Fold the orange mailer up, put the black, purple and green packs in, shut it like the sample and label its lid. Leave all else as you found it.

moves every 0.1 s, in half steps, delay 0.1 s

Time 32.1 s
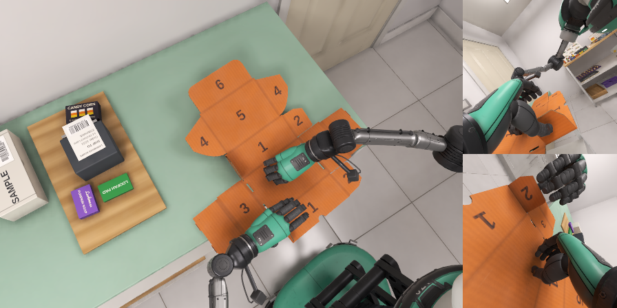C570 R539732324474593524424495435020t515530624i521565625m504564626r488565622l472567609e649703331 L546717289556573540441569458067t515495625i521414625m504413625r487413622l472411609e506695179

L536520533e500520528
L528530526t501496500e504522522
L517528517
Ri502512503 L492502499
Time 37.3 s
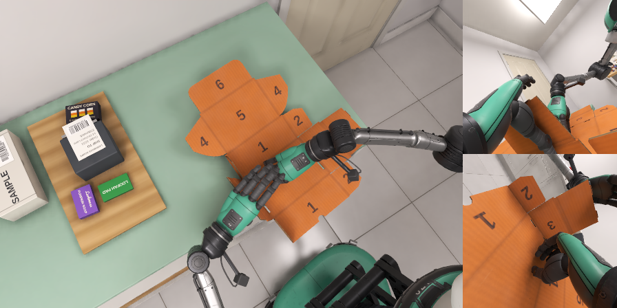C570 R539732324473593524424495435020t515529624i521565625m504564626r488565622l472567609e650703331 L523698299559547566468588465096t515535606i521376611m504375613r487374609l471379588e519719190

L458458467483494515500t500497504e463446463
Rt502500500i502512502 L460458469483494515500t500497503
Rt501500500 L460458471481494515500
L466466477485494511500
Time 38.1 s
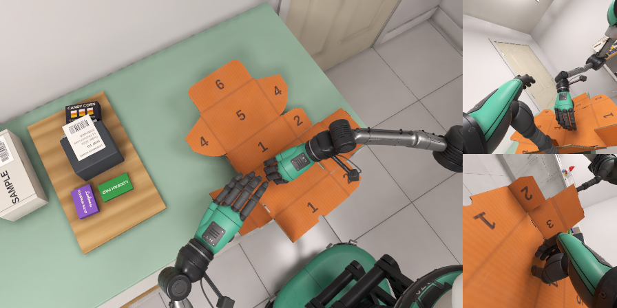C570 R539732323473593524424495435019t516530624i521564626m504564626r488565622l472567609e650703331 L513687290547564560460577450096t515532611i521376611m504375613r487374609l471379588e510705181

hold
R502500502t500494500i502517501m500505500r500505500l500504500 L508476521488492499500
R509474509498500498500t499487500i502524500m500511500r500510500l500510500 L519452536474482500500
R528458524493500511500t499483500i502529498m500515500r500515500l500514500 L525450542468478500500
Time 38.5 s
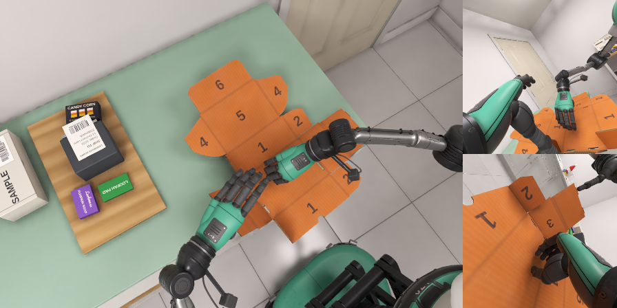C570 R539730324475594523424496435034t516524624i523579627m504569626r487569622l472571609e650702332 L515683294544570556463571441096t515532611i521376611m504375613r487374609l471379588e507701183

R553454540486502525500t499483500i499513498m500517500r500517500l500517500e584496507 L527466534466478499500
R571464548479504532500t500488500i498501499m500513500r500513500l501510501 L528492528466478499500
R574466554479504534500i498494501 L526514526468476502500
R574470556479504534500l501502500 L522530526468476502500
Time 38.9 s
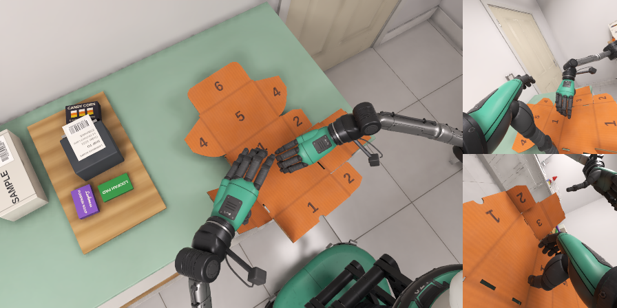C570 R551721333456589513426472439065t515508624i521589625m504586626r487586622l472587610e669702331 L520681300536582544473554420096t515532611i521376611m504375613r487374609l471379588e503692186

R572472556479502532500i500498500l500502499 L522534526468478500500
R572474556479502532500 L524534526468478500500
R566478559479502532500 L526534526466478499500
R545488562482504531500l499503499 L526532524466478501500
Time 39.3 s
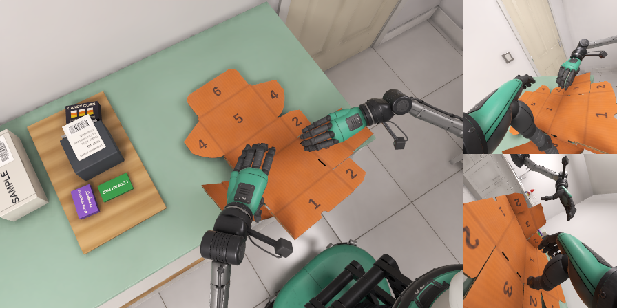C570 R565715344436577503435448446065t515507624i521587625m504587626r487587622l473586610e685704325 L525688304531591528487533407096t515532611i521376611m504375613r487374609l471379588e501689192

R521500566484504527500l499504499 L523532520466480501500
R497510570484502523500 L519528512468480500500e495482540
R480516573486502521500 L518526503468478500500
R474518570488502519500l500501500e433524505 L518526499468478500500
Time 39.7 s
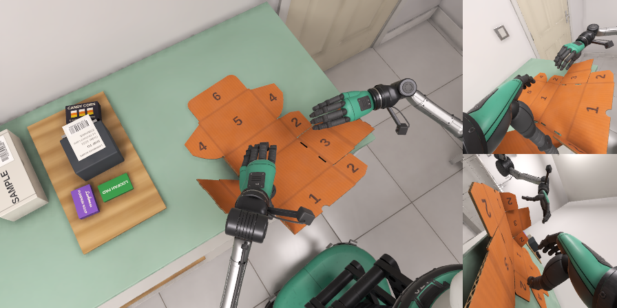C570 R566716358423564496444431453065t515507624i521587625m504587626r487587622l472590609e679712323 L529695307528596510501510400096t515532611i521376611m504375613r487374609l471379588e500685201

R475520566489502517500e431516507 L520526500466478499500
R478524556491502515500e437510505 L520524504466480501500
R481530541493502510500 L518526505466480501500
R484534525498502504500 L518526505468480500500
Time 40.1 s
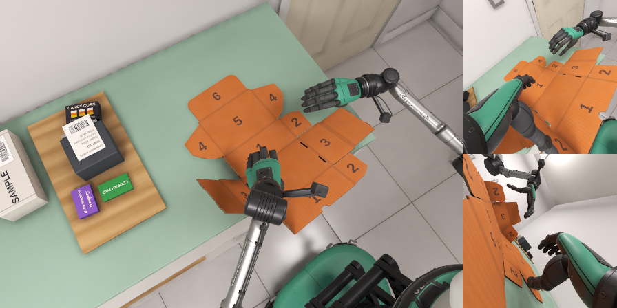C570 R561721369417555493452422459065t515507624i521587625m504587626r487587622l472589609e666714324 L533700306527596490517485402096t515532611i521376611m504375613r487374609l471379588e501683211

R487532513 L520526506468478500500
R492522505 L519526508466478501500
L517528511466480501500
L517530513466480499500
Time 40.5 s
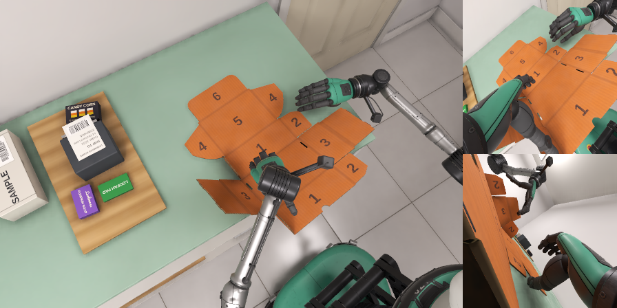C570 R559725371417555493452422459065t515507624i521587625m504587626r487587622l472589609e662715324 L537706307530591472531463412096t515532611i521376611m504375613r487374609l471379588e504681222

L517532513468480500500
L515536513468480502500
L513540513468480502500
L511542511472482500500
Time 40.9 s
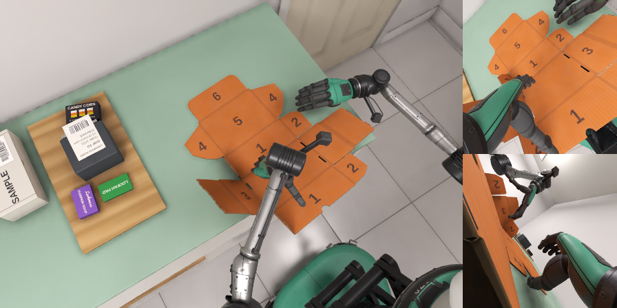C570 R559725371417555493452422459065t515507624i521587625m504587626r487587622l472589609e662715324 L540713309535583456543444429096t515532611i521376611m504375613r487374609l471379588e509681234

L509542509478486500500
L504540504488492501500
L502536502
L500538498
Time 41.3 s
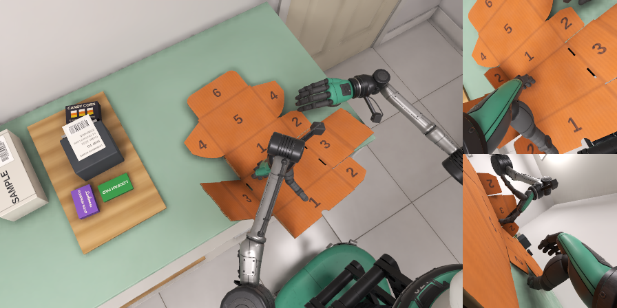C570 R559725371417555493452422459065t515507624i521587625m504587626r487587622l472589609e662715324 L542721310538578450548437439096t515532611i521376611m504375613r487374609l471379588e512683238

L500534498
L502530496m501497500
hold
Li500497499m502494499
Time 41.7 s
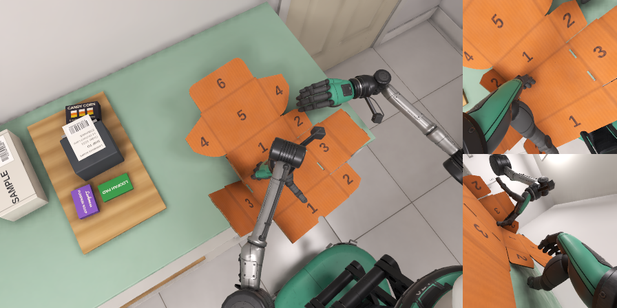C570 R559725370417555494452422459065t515507624i521587625m504587626r487587622l472589609e662715324 L542723311536581454550441436096t515532611i521378612m503379613r487374609l471379588e512684237

Lm502493499
Li500496498
Li500495498m502491498
R498502506 Lm503490498
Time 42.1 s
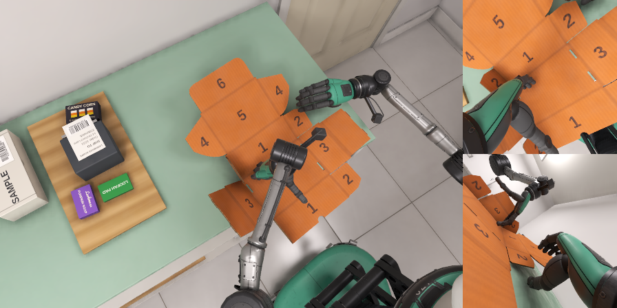C570 R559725371417555493452422459065t515507624i521587625m504587626r487587622l472589609e662715324 L542723311536582454550442436096t515532611i521378612m503379613r487374609l471379588e512684236

R495504508 Li500494498m503489498
Li500494497m503489497
Li500494497m503488497
Li500494496m504488496
Li500493496m504487496
R488502497
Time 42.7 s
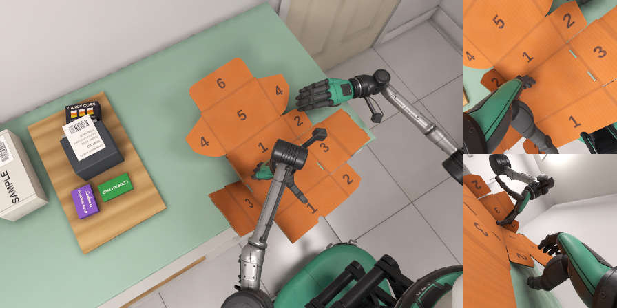C570 R559725371417555494452422459065t515507624i521587625m504587626r487587622l472589609e662715324 L542723311535582454550442436096t515532611i521377613m503378613r487374609l471379588e512684236

R469502482 Lm504486495
R458498467 Li500493495
R465486465 Li500493495m504486495
R478470470 Lm504485495
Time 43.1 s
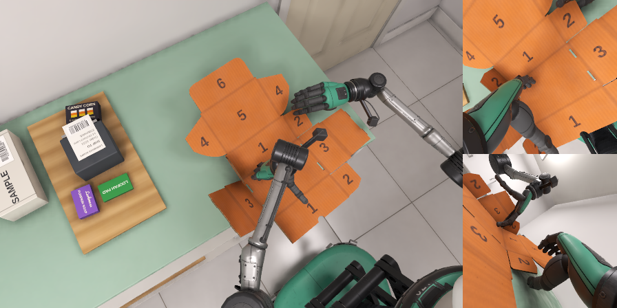C570 R554724366417555493452422459065t515507624i521587625m504587626r487587622l472589609e661716323 L542723310535582454550442436096t515532611i521376612m504377613r487374609l471379588e512684236

R490458473 Lm504485494
R488456469e522492504 Li500494496m504484494
R479460466t501503501e514492505
R467470463t501504501 Li500496497m505483494
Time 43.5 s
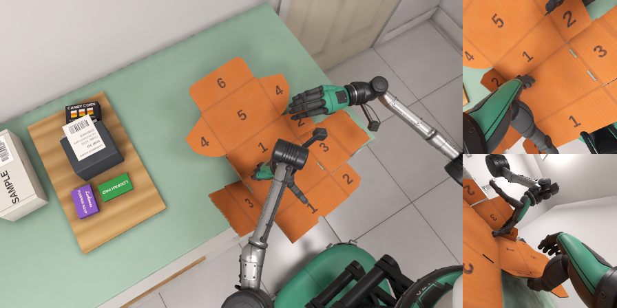C570 R552715359417555494452423459068t514504624i521587625m504587626r487587622l472589609e665715323 L542723310535582454551442436096t515532611i521373610m504377613r487374609l471379588e512684236

R459484465 Lm505483493
R452498468t501505500
R450514474 Li499499499m504482492
R453524482 Li499500500m504481492
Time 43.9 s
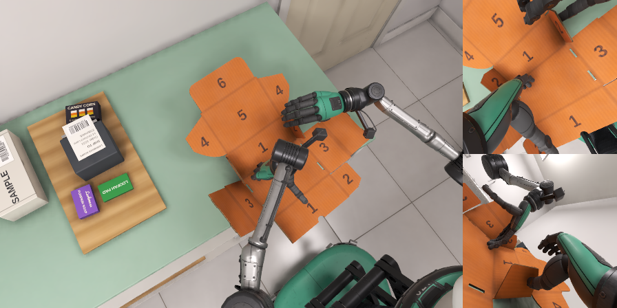C570 R544712351417555494452423459066t515506625i521587625m504587626r487587622l472589609e661717322 L542723310535582454551442436096t515532611i522372609m504377613r487374609l471379588e512684236

R459532491t500503500
R480520500 Li499502501
R515492511 Li499502502
R544474524e541486513 Li499503502
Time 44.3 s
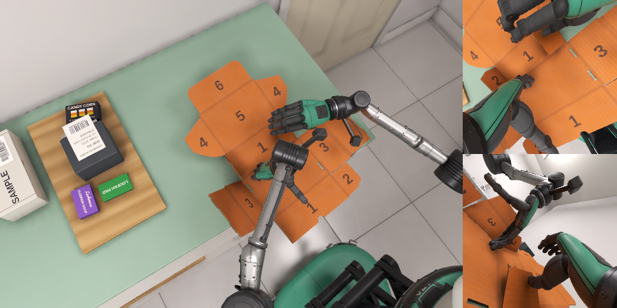C570 R538716349417555493452422459063t515509625i521587625m504587626r487587622l472589609e659718322 L542723310535581454551442436096t515532611i521372609m504377613r487374609l471379588e512684236

R559474535t501499500e547482514
R568486531496498498500 Li499504502m504480491
R575494512492496493500t500498500 Li499505503
R583502488491492489500
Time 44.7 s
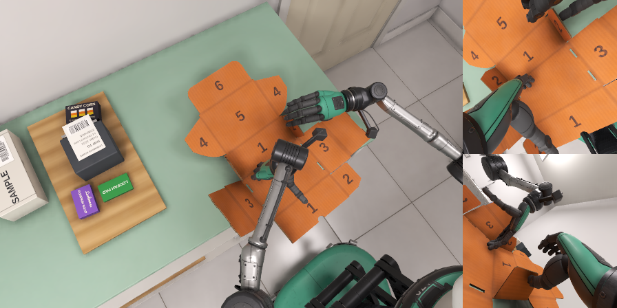C570 R552711354417555492452422460063t516509625i521587625m504587626r487587622l472589609e670715323 L542723311535582454551442436096t515532611i521372609m504378613r487374609l471379588e512684236

R589508469487490485500t499498500 Li499505504
R589512459485488483500e591472487 Li499505503m503479490
R584516450485488483500t500499500e590468483 Li499505503
R578520448485490483500e582466478
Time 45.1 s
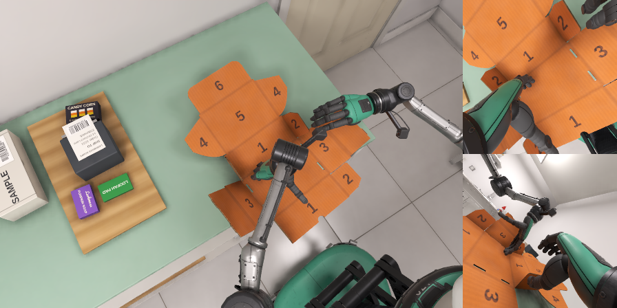C570 R571712345424562482446424463065t515507625i521587625m504587626r487587622l472589609e688710320 L542723311535582454551442436096t515532611i520375611m505376612r487374609l471379588e512684236

R571524443485490485500e574468476 Li500501501
R567526443485490485500 Li501498499m502484494
R565530441485488485500e559478466 Li501497498m502485495
R554524454489490487500e545486469 Lm502486495
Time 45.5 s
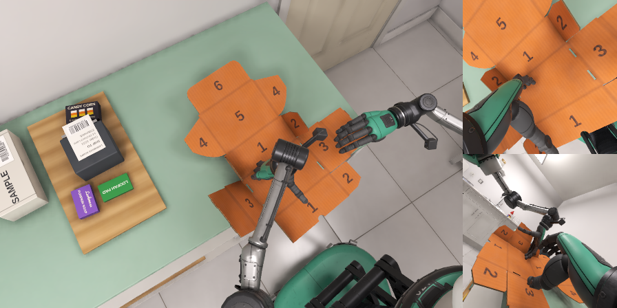C570 R586716332432568472441427466065t515507625i521587625m504587626r487587622l472589609e703704313 L542723311535582454551442436096t515532611i521377613m505372610r487374609l471379588e512684236

R528514476 Lm502487496
Lm501487497
Lm501488497
Lm501488497
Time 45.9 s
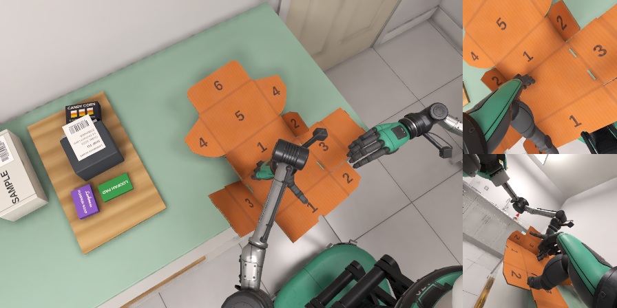C570 R592719327436569467439428467065t515507625i521587625m504587626r487587622l472589609e706703311 L542723311535582454551443436096t515532611i521375611m505373611r487374609l471379588e512684237

Lm501488497
hold
R498504504 Lm501489497
Lm501489498
hold
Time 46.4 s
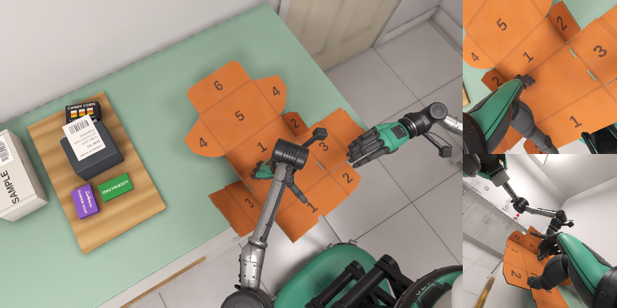C570 R592719327436569467439428467065t515507625i521587625m504587626r487587622l472589609e706703311 L541723311535582455551443435096t515532611i521375611m505374612r487374609l471379588e512684237

Lm500489498
L500526496
R496506504 Lm500490498
R498526506
R499550508
R502566506498498498500
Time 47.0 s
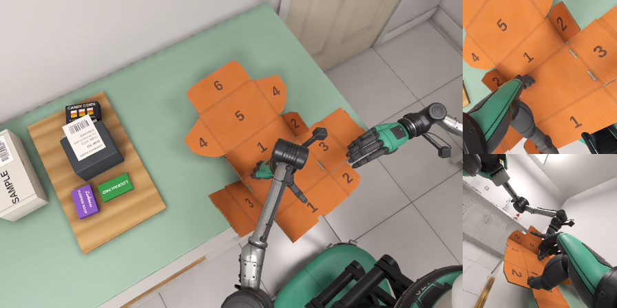C570 R592722328436569467439428467065t515507625i521587625m504587626r487587622l472589609e705705310 L541723311535582455551443435096t515532611i521375611m504374612r487374609l471379588e512684237

R500566502
R481540486e488518495
R462510473500500500500e488510503
R458482471 Lm500490498
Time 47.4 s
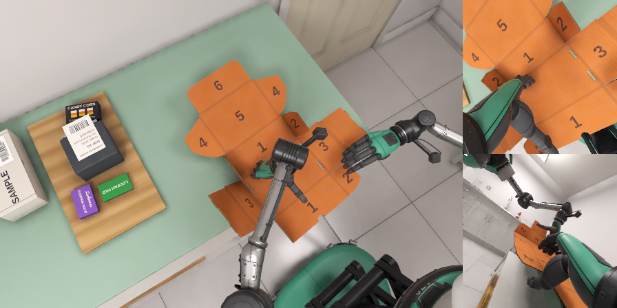C570 R589732325437569466439428467065t515507625i521587625m504587626r487587622l472589609e702710309 L541723311535582455551443435096t515532611i521375611m504374612r487374609l471379588e512684237

R466468477t500501500i500497500m500498500r500498500l500499500
R473456484t500499500i500491500m500492500r500492500l500493500
R477450484502500500500t500501500i500496501m500496500r500494500l500494500
R470454476514500497500t501509500i500498500m500500499
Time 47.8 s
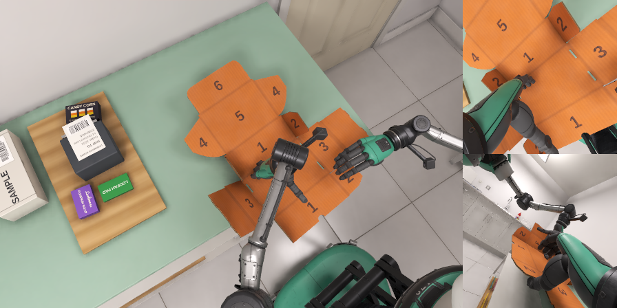C570 R584725321437570466439428466063t515504624i521582625m504583626r487583622l473585610e701708311 L542723311534582455551443435096t515532611i521375611m503374612r487374609l471379588e512684237

R461466465529500492500t501520499i500496500m500500499
R453484458537500489500t502530497i499489499m500497499 Lm501490498
R451502454537500491500t502527496i499489499m500495499
R455518460535500493500t502522495i500487498m500489499r500498500l500498500e474488528
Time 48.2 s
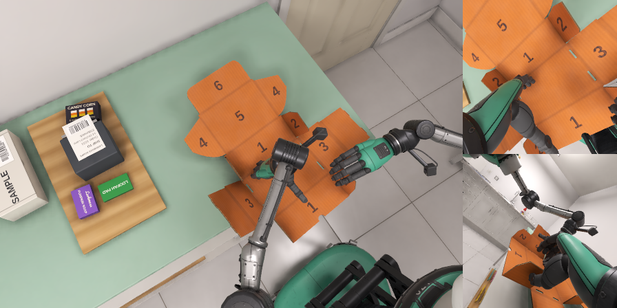C570 R577720313442579481435441452039t515523623i521575625m504581625r487581622l473583609e698703318 L541723311534582455551443435096t515532611i521375611m504374612r487374609l471379588e512684237

R462530467531500492500t499490502i501503501m500495501r500495500l500495500
R472534478525500494500t499481503m500498501
R481530486518500495500t498477504i500507501
R506514496518500495500t499484501
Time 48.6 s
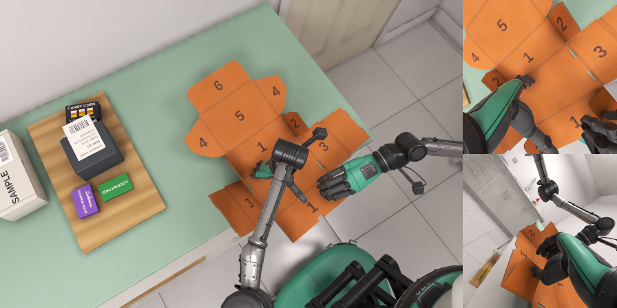C570 R570726307446584499433456441041t515518624i521575626m504575625r487576622l472578609e694703321 L541723311534582455550443435096t515532611i521375611m504374612r487374609l471379588e512684237

R530496504523500494500
R541484509525500494500t501495500 Lm500490498
R541482511523500494500t501500500i500498500m500498500r500497500l500498500
R535488515519500493500t501511500i500492500m500493500r500492500l500492500
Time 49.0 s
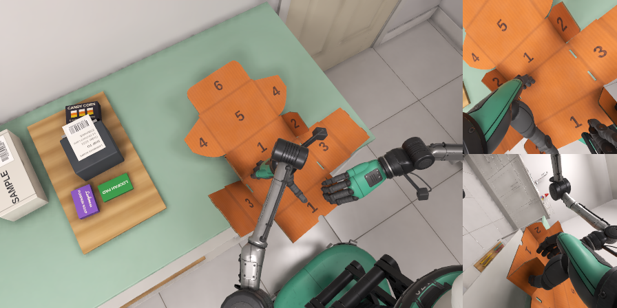C570 R577724308449585511431467435051t514509625i521575625m504575625r487576622l472578609e700694321 L541723311535582455551443435096t515532611i521375611m504374612r487374609l471379588e512684237

R527496516516500495500t501513500i500488500m500488500r500488500l500488500
R517502517512500497500t500513500i500488500m500488500r500488500l500488500
R513508515510500497500t500513500i500495500m500493500r500494500l500495500
R505506512t500512500i500495500m500495500r500495500l500495500
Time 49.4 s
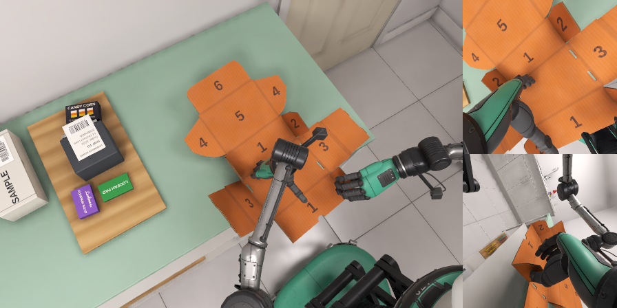C570 R583723311452585522430478432023t515524625i521562625m504562625r487563622l472565609e705687321 L541723311535582455550443435096t515532611i521375611m504374612r487374609l471379588e512684237

R499504508502500498500t500503499i500498500m500499500
Rt501510497i500492498m500495499 Lm500491498
Rt502519493i499488496m500493498
Rt503526490i499484494m500490497r500497500l500498500
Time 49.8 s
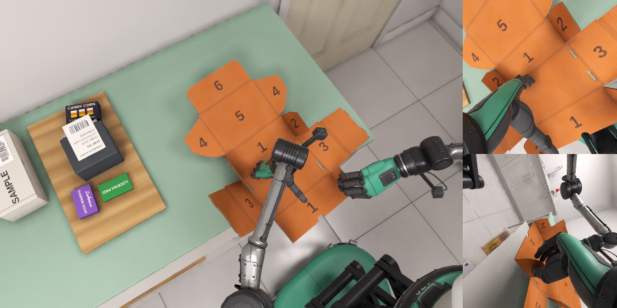C570 R583723312452585523430479432005t516536622i521555624m504558624r487560622l472562609e705686321 L541723311535582455550443435096t515532611i521375611m504374612r487374609l471379588e512684237

Rr500492500l500492500
R502504506502500498500t501510496i500491497m500496499r500492500l500491500
R507506511506500496500t501508497
R507506513506500498500t502515494i500488496m501495498r501495498
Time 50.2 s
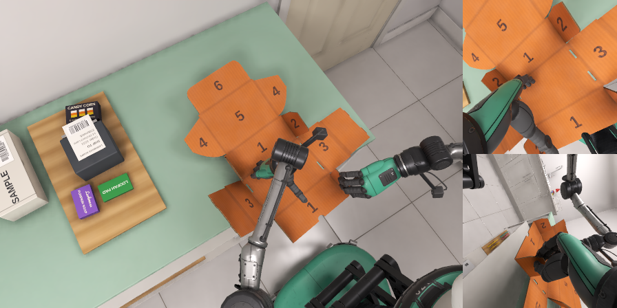C570 R584723312453585524430480432000t516540621i521553624m504554624r487555623l472555609e706685320 L541723311535582455550443435096t515532611i521375611m504374612r487374609l471379588e512684237

Rt502517492i499488495r501496498
R489494515498500498500t501520492i499486495m501495499l500498500 Lm500491499
R480482525496500496500r500499500
R475478532487500489500i499486494 Lm500492499
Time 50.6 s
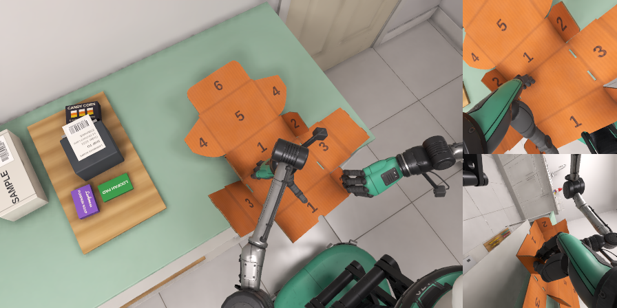C570 R584722314454585525430482431000t517540622i521552624m505553624r488552622l472552609e704686321 L542723311535582455550443435096t515532611i521375611m504374612r487374609l471379588e512684237

R473482532477500482500t501520491i498485493m500494497l501499500
R474484530470500476500t501522490i497484493m500492496r500497499l501498500 Lm500493500
R474486528470500476500
R476488528470500476500 Lm500494500
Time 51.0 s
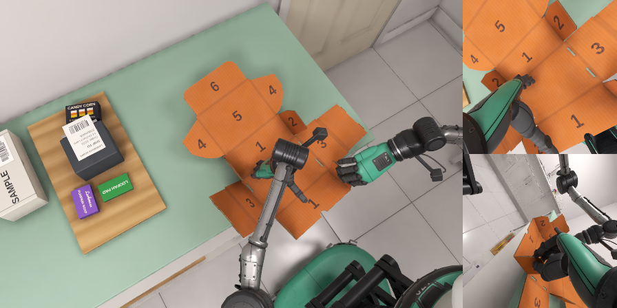C570 R581719319465593510428480434000t519539623i527550624m505552625r487552622l473550609e692696326 L541723311534582455551443435096t515532611i521375611m504372611r487374609l471379588e512684237

R476492528468500473500t498523490m500494497l500499500
R474496530468502473500 Lm500495500
R472500530470502474500 Lm500496501
R471506532476500478500i493485492
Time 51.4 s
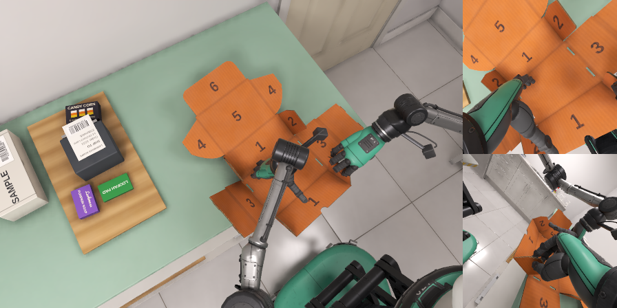C570 R578717323482598489424479439000t519538623i527550625m505552625r487552622l473549609e678700330 L542723311534582455551443435096t515532611i521375611m504372611r487374609l471379588e512684237

R469510536481500484500
R467518540494500496500 Lm499497502
R467526540506502504500i499484493m500493497r501497499 Lm499498502
R471532536515502509500 L503530492492500493500
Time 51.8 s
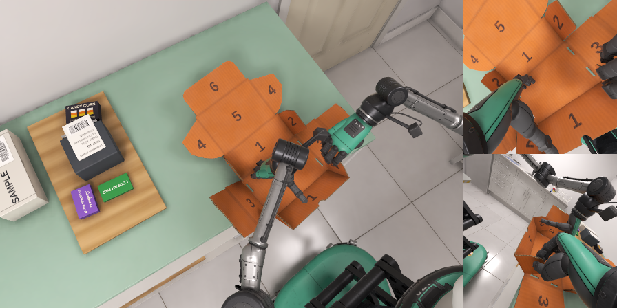C570 R573717329489597480423479440000t517540622i519552625m505553625r487551622l473549609e669701332 L541723311534582455551443435096t515532611i521375611m504372611r487374609l471379588e512684237

R476534530519500514500t500520491m500491495r501497499 L505534488498500498500m499499502e493508485
R482530519515500511500 L507536487502502500500m499499502
Rt501518492i500481491m500489494r500498499 L507536485502502502500
L507538487504500502500m499499503
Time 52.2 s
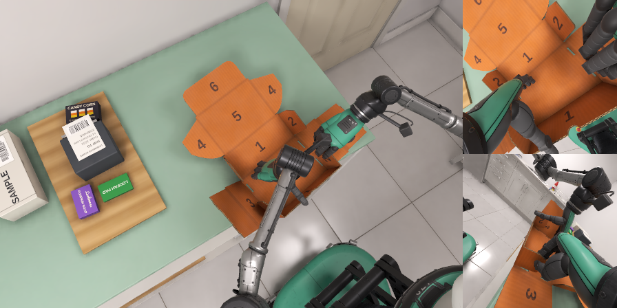C570 R569720334481598490424479439000t515542621i520553626m504554626r488548621l473549609e669702332 L542724311529588462553452430096t515532611i521375611m504372611r487374609l471379588e509684232

L505538486504500502500m500500503
L505538488504500504500m500501503
L505542488506500506500t500498502
L503544492506500504500t500497502m500505503
